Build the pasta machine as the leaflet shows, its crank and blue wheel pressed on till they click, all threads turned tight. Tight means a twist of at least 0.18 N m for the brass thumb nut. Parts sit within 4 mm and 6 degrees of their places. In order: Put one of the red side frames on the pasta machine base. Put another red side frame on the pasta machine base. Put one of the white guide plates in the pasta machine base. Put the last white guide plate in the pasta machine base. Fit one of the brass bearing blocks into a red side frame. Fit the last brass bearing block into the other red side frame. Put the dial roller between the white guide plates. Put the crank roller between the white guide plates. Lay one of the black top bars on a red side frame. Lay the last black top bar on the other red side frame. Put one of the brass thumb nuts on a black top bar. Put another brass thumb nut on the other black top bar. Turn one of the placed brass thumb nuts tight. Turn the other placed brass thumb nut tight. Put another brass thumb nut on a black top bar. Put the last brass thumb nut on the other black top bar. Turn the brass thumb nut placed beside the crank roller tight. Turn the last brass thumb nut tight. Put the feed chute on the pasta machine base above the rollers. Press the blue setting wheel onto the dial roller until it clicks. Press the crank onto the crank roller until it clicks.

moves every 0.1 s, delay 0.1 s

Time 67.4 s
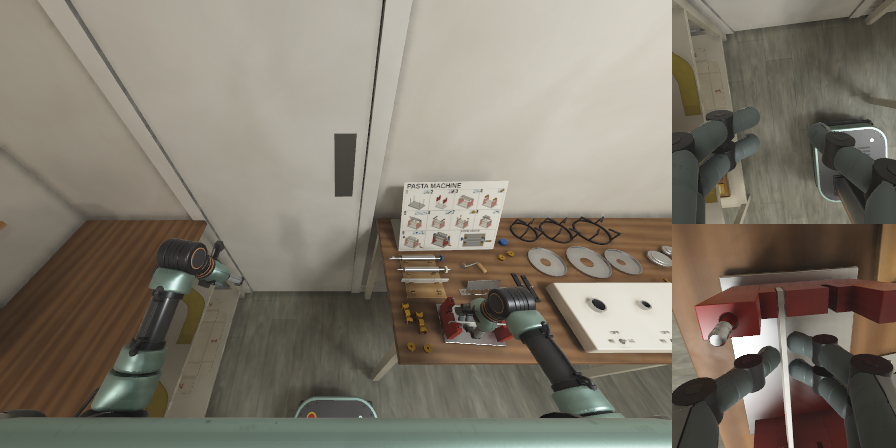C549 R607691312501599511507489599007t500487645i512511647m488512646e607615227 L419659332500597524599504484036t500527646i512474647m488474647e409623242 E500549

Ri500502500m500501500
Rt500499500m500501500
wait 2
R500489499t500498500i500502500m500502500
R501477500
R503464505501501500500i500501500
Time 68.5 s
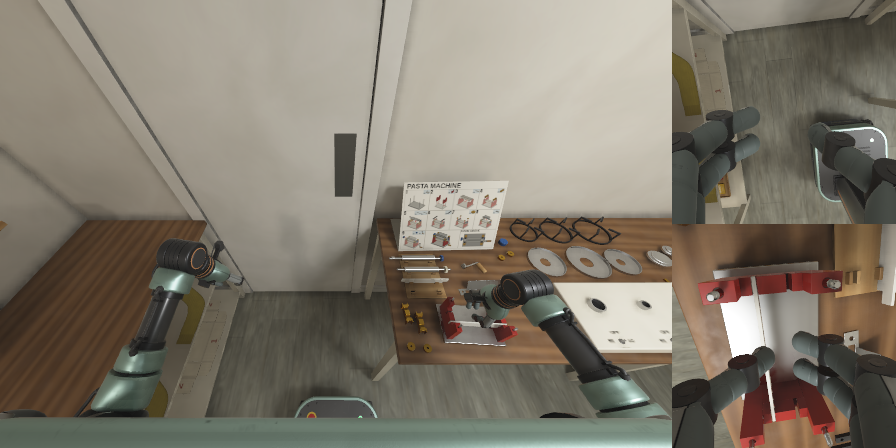C548 R609674321502599515511485598013t500484645i512514647m488514647e613611235 L419659333500597524599504484036t500527646i512474647m488474647e409623243 E500549

R481508552501502499500
R468514546499499500500
R461515539498497501500
R456515533498495501500
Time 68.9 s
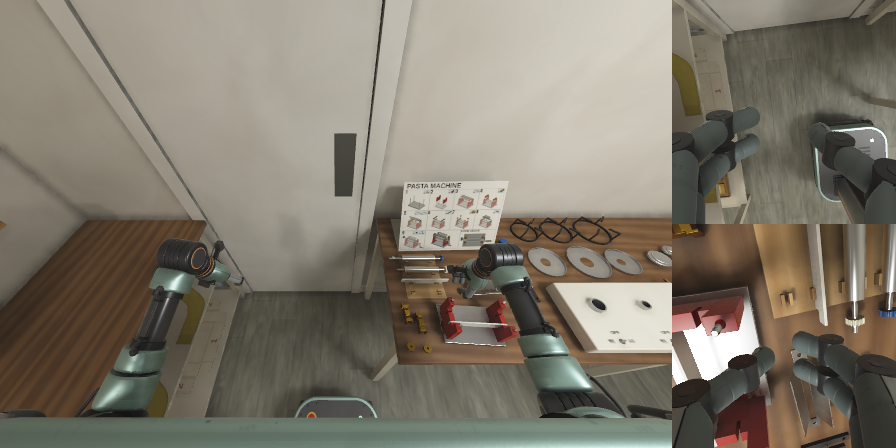C549 R599678343503599515511485598013t500484645i512514647m488514647e593622254 L419659332500597524599504484036t500527646i512474647m488474647e410623241 E500549

R454515528497493501500
R459514521497493501500
R465514516498494500500
R477515509499496500500
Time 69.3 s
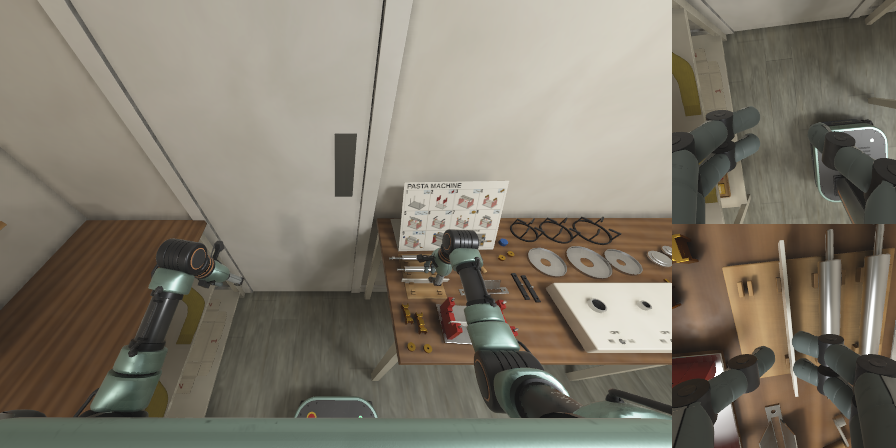C549 R583684352500599511503489599013t500484645i512514647m488514647e576622267 L419659332500597524599504484036t500527646i512474647m488474647e410623242 E500549

R486514504
R495508500
hold
R501499498500499500500
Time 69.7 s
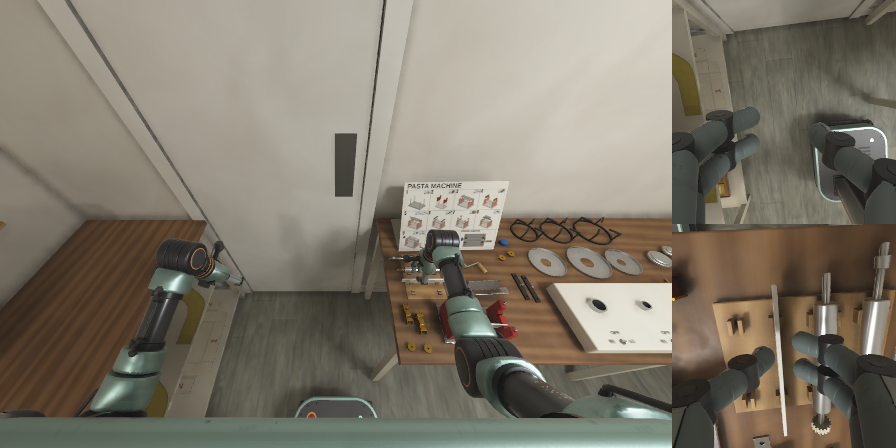C549 R578689354500599510500490599013t500484645i512514647m488514647e573622269 L419659332500597524599504484036t500527646i512474647m488474647e410623241 E500549

hold
hold
hold
hold
R501499499
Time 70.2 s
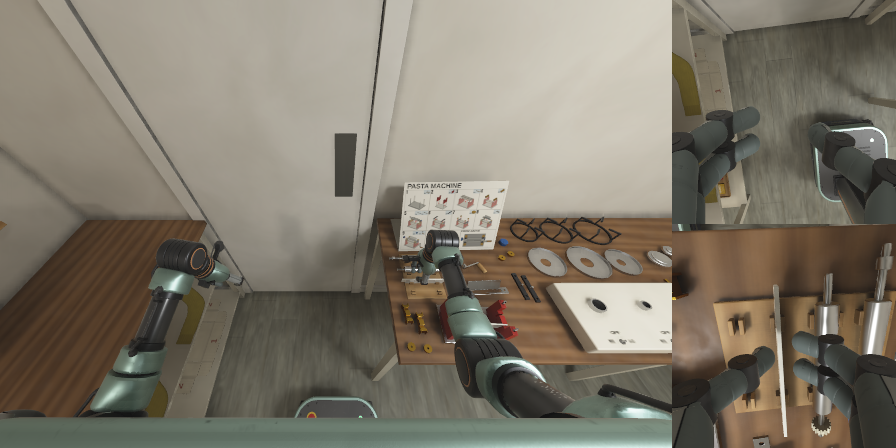C549 R578689354500599510500490599013t500484645i512514647m488514647e573622269 L419659332500597524599504484036t500527646i512474647m488474647e410623242 E500549

hold
R501499499
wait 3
R501506499501501500500
R503513499
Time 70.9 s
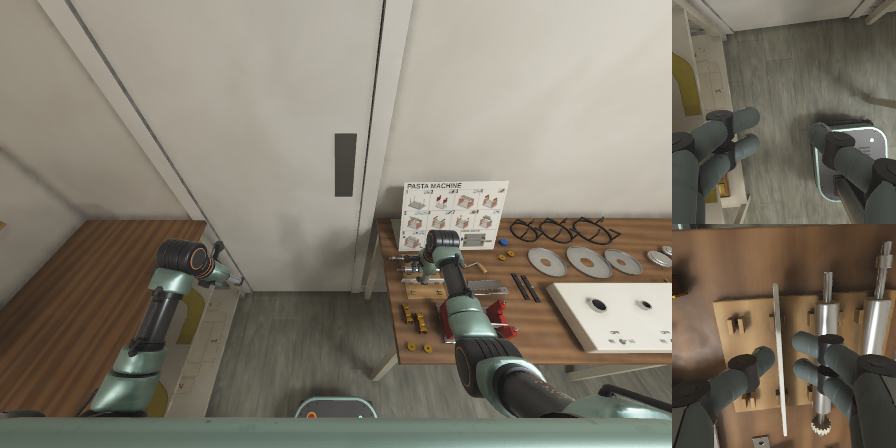C549 R578691354500599511500489599013t500484645i512514647m488514647e573622269 L419659332500597524599504484036t500527646i512474647m488474647e410623242 E500549

R502518498
R501519499
R500515499
R500510499
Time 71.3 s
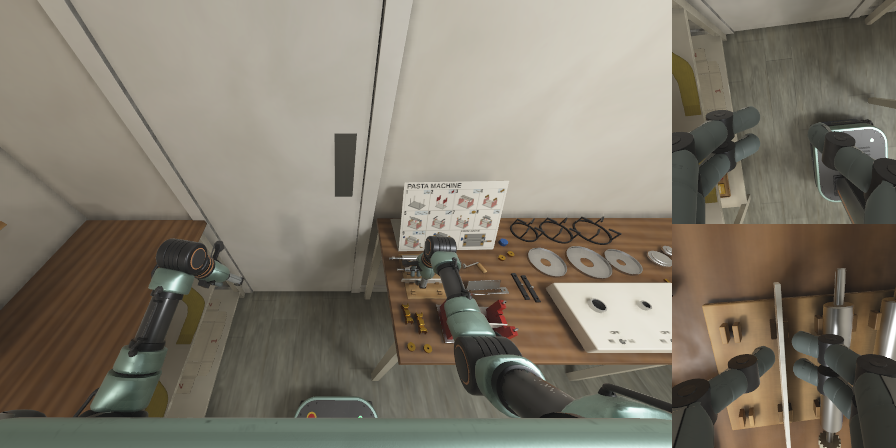C549 R579698354500599511500489599013t500484645i512514647m488514647e572621270 L419659332500597524599504484036t500527646i512474647m488474647e409623242 E500549

R500504499
hold
hold
Rt500504500i500496500m500496500
Ri500495500m500495500
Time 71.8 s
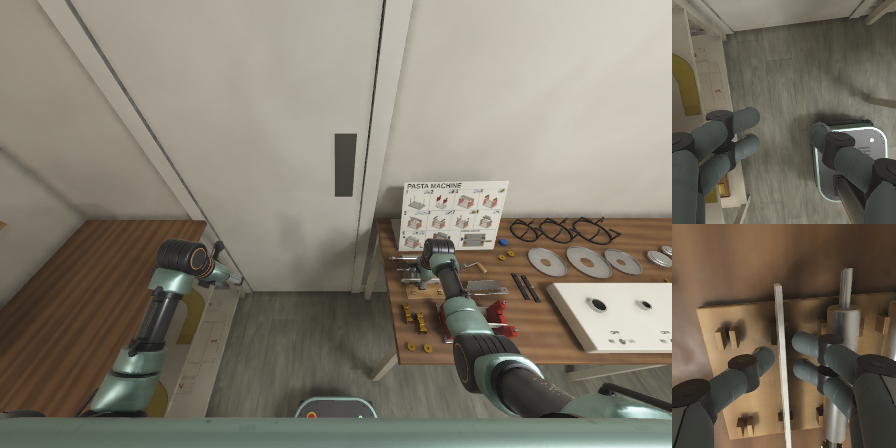C549 R579699354500599511500489599010t500486645i512513647m488513647e572621271 L419659332500597524599504484036t500527646i512474647m488474647e409623242 E500549

Rt500505500i500495500m500495500
Rt500505500i500495500m500495500
Rt500505500i500495500m500495500
Rt500500501i500495500m500495500
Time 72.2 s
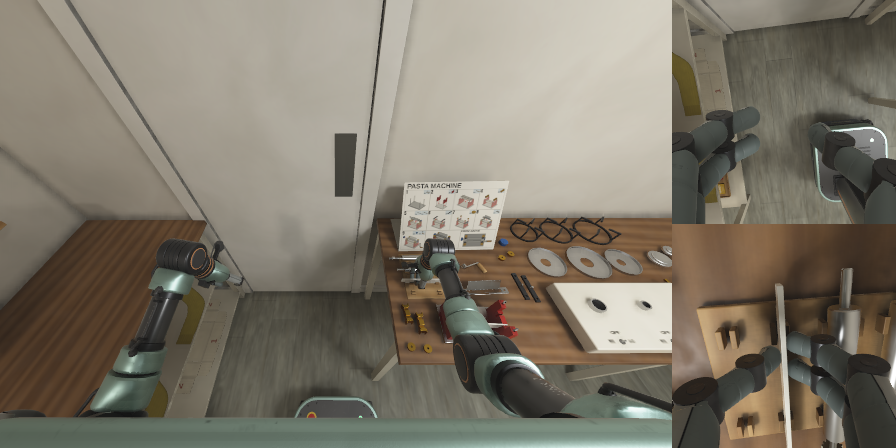C549 R579699354500599511500489599001t500490646i512508647m488508647e572621271 L419659332500597524599504484036t500527646i512474647m488474647e410623242 E500549

Rt500506497i500495497m500495497
Rt500518490i500487493m500487493
Rt500528482i500480488m500480488
Rt500529481i500478488m500478488
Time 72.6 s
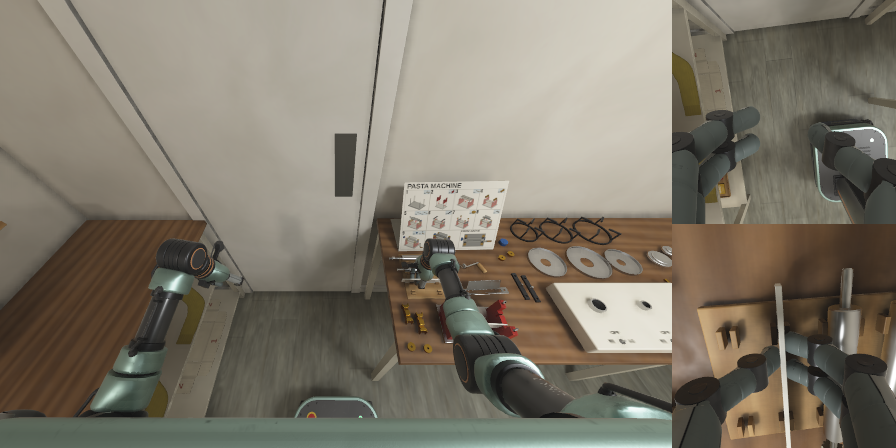C549 R579699354500599511500489599000t500492645i512507646m488507646e572621271 L419659332500597524599504484036t500527646i512474647m488474647e409623242 E500549

Ri500478488
hold
hold
R500488499
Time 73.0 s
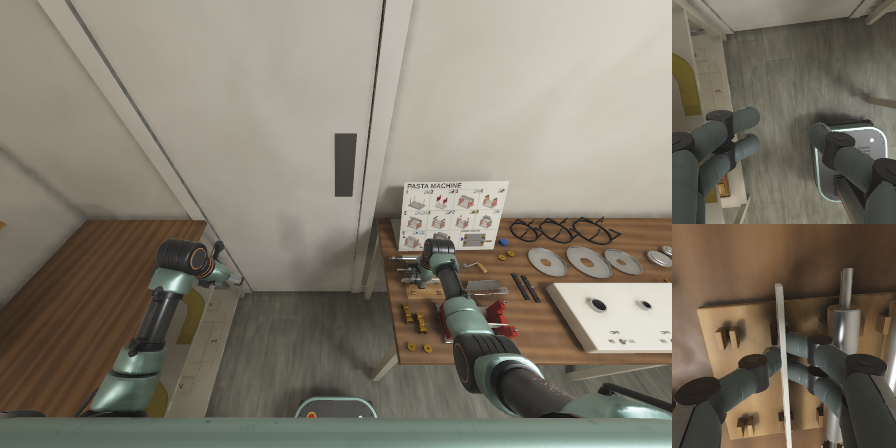C549 R579699354500599511500489599000t500492644i512507646m488507646e572621271 L419659332500597524599504484036t500527646i512474647m488474647e409623242 E500549

R501476499
R506462500501501500500
R513454499501502500500
R524451492501504500500
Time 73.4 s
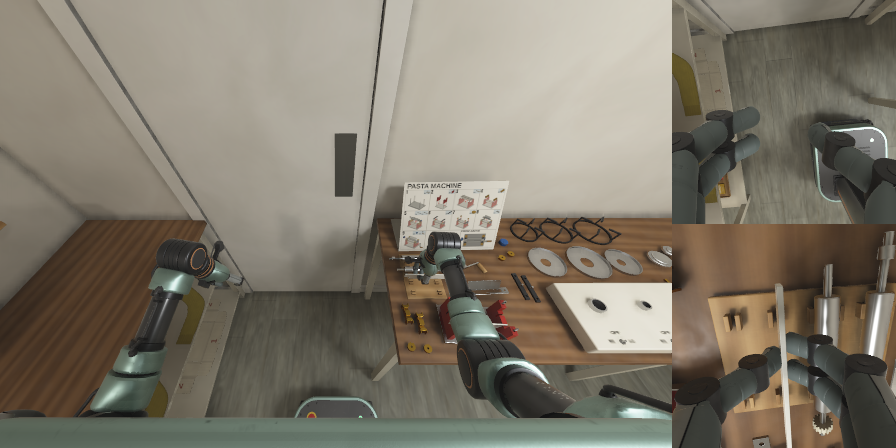C549 R581685355500599512502488599000t500492644i512507646m488507646e576622268 L419659332500597524599504484036t500527646i512474647m488474647e410623242 E500549

R534456483501505500500
R540464473502505500500
R541472465502504500500
R539480456
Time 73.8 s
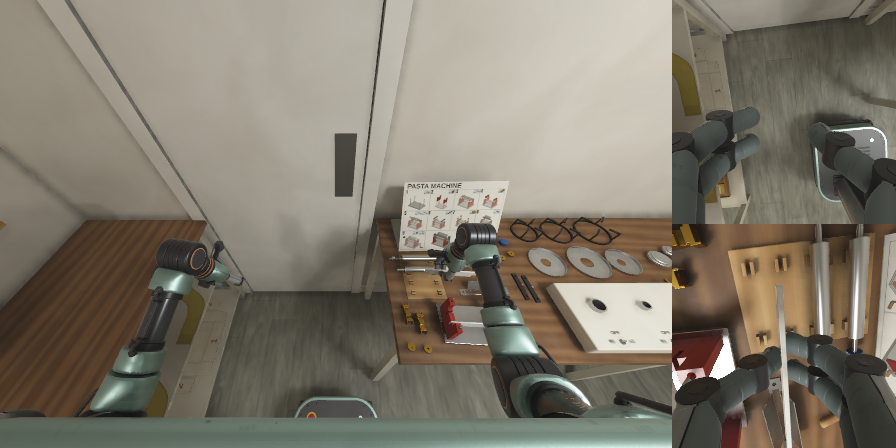C549 R598668343502599515509485598000t500492644i512507646m488507646e593621257 L419659332500597524599504484036t500527646i512474647m488474647e409623242 E500549

R534489452
R526502451498499500500
R517515457498498501500
R509525467498498501500
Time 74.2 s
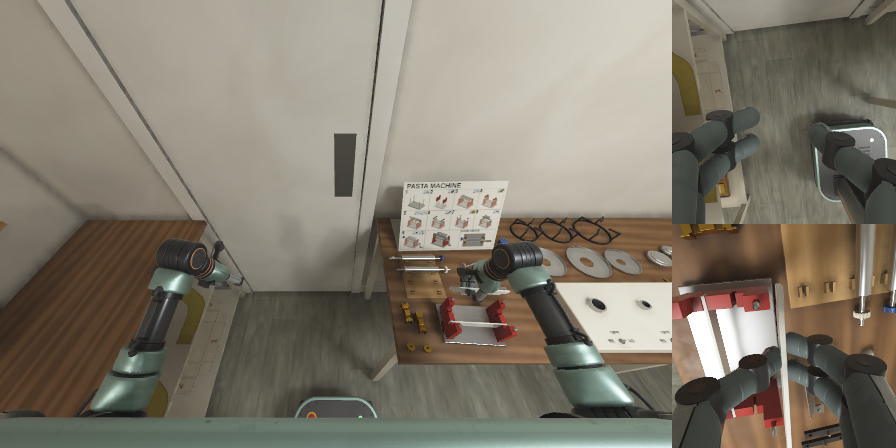C549 R607670326501599513508487599000t500492644i512507646m488507646e611613239 L419659332500597524599504484036t500527646i512474647m488474647e409623242 E500549

R504528480498499500500
R500525489498499500500
R498518494
R498509497
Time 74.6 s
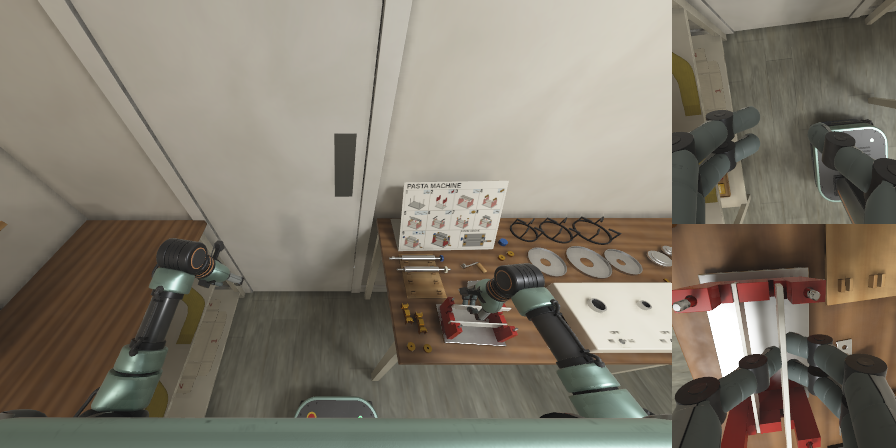C549 R608680320500599511506489599000t500492644i512507646m488507646e610614234 L419659332500597524599504484036t500527646i512474647m488474647e409623242 E500549

hold
hold
hold
R500499499499500498500
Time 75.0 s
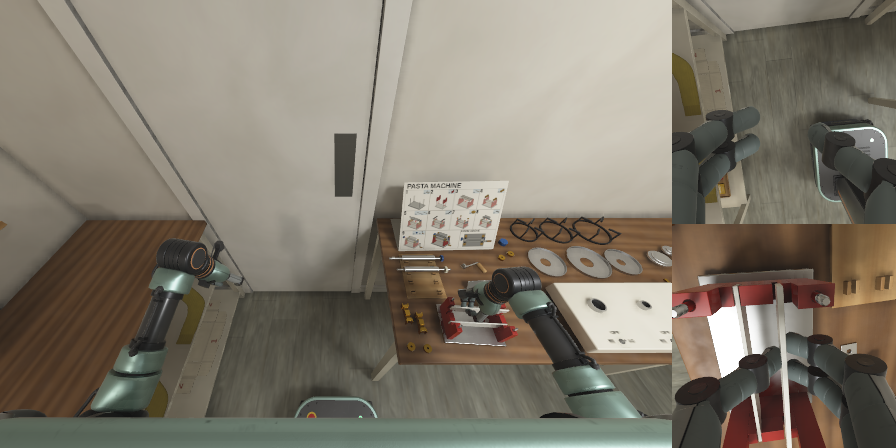C549 R608681320500599511506489599000t500492644i512507646m488507646e609614234 L419659332500597524599504484036t500527646i512474647m488474647e409623242 E500549

R500499499499500497500
R499500499499500497500
R499501499499500497500
R499502499
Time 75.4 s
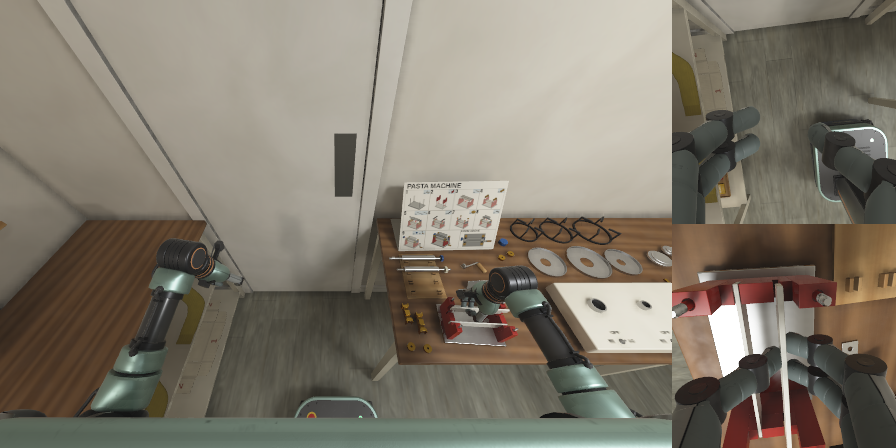C549 R608681320504599509506490599000t500492644i512507646m488507646e607616235 L419659332500597524599504484036t500527646i512474647m488474647e409623242 E500549

R500503499
R500503499
R499502499
R498501499
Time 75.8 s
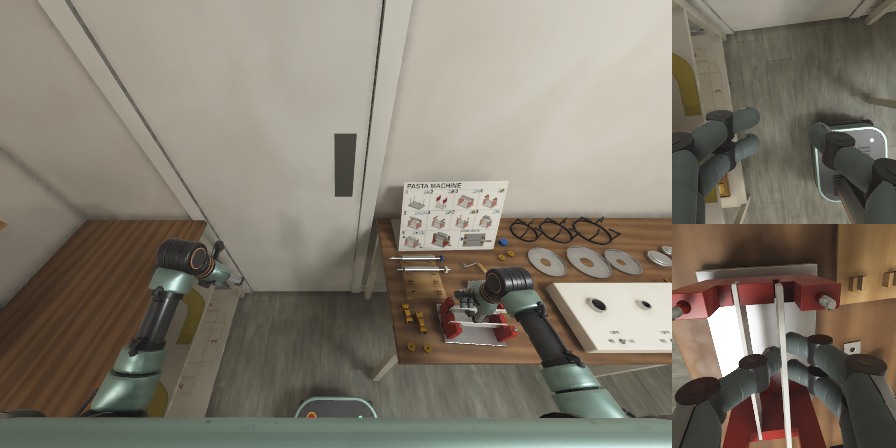C549 R608683320505599509506491599000t500492644i512507646m488507646e606617235 L419659332500597524599504484036t500527646i512474647m488474647e409623242 E500549

R498501499
R498501499500500501500
R500501499
R501501499500500502500
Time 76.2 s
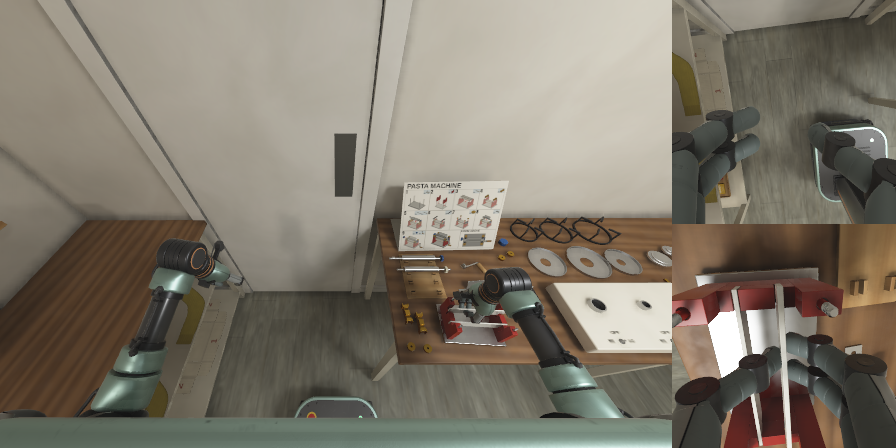C549 R608684320504600509506491599000t500492644i512507646m488507646e605617235 L419659332500597524599504484036t500527646i512474647m488474647e409623242 E500549

R501501499501500503500
R501501499
R501501499500500501500
hold
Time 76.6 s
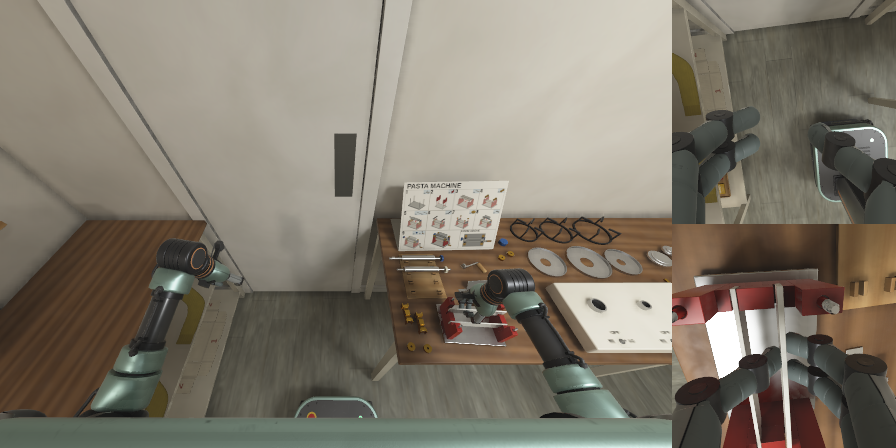C549 R608685320501600509506490599000t500492644i512507646m488507646e606616235 L419659332500597524599504484036t500527646i512474647m488474647e409623242 E500549

hold
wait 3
R499499498
hold
hold
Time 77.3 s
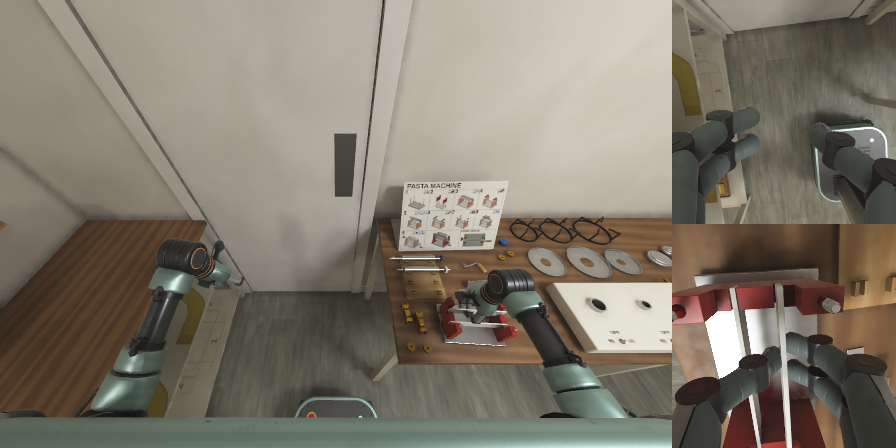C549 R608685320501600509506491599000t500492644i512507646m488507646e606616235 L419659332500597524599504484036t500527646i512474647m488474647e409623242 E500549

hold
R500501500
R500502500
R500502499
R500502499
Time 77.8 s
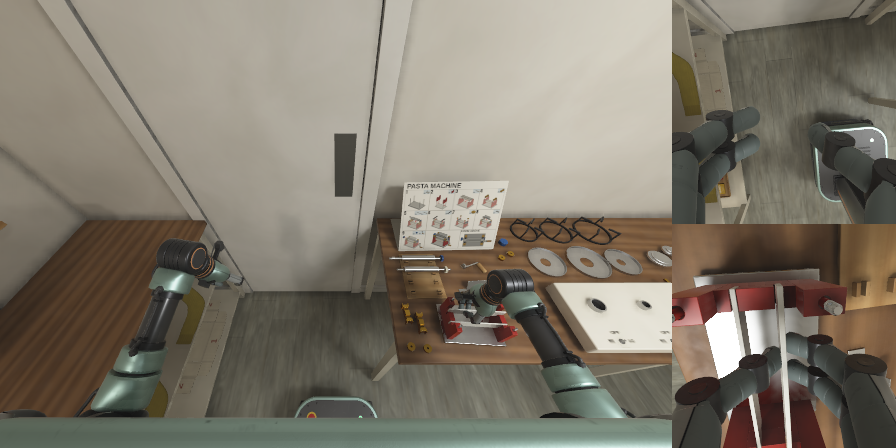C549 R608686320501600509506491599000t500492644i512507646m488507646e606617235 L419659332500597524599504484036t500527646i512474647m488474647e409623242 E500549

R499502499
R499501499
R500500499
hold
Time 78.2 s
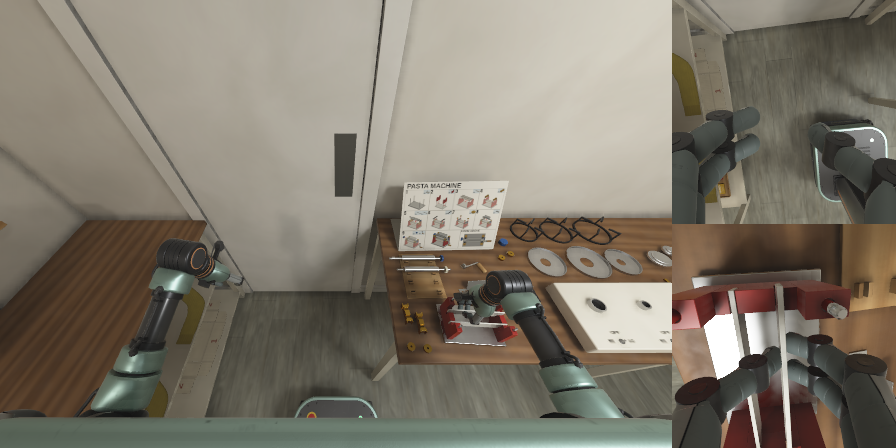C549 R608687320501600509506491599000t500492644i512507646m488507646e605617235 L419659332500597524599504484036t500527646i512474647m488474647e409623242 E500549

hold
R500500499500500499500
R500502499500500497500
R500503499500500497500t500527483
